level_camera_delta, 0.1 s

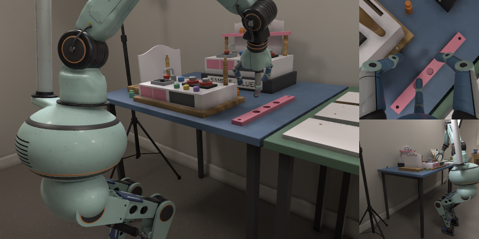R 239 209 929, 8 86 50, 85 20 -48, 77, tips 0 -47 147, 40 23 147, -40 23 147. Base. Camera 1060, -2 32 95, 100 7 0

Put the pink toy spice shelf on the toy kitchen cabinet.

R513512492481508506499t500500500i499500500m499501500
